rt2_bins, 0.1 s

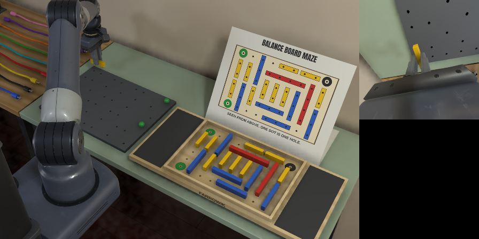R 569 348 83, 0 -1 -100, -100 -8 0, 11. Base. Camera -458 -754 1130, 60 42 -68, 56 -83 -2

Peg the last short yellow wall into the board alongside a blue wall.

0 122 110 130 128 129 140 255 128 128 128
